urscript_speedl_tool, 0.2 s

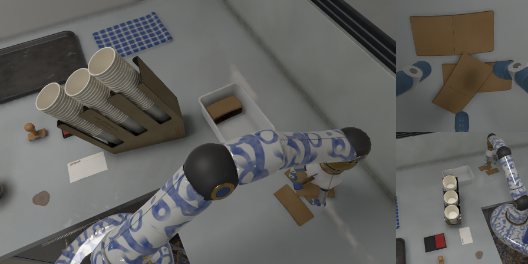R 312 754 265, 0 100 -1, 3 1 100, 76, tips 0 -46 147, 40 23 147, -40 23 147. Base. Camera 831, -2 86 52, 100 3 0

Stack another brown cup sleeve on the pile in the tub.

speedl(in_tool([-0.076, 0.070, 0.091, 0.00, 0.00, 0.00]), a=5)
rq_move(105)
set_thumb([0.000, -0.020, 0.000])
set_index([0.014, 0.009, 0.000])
set_middle([-0.015, 0.010, 0.000])
set_base([0.000, 0.000, 0.00])
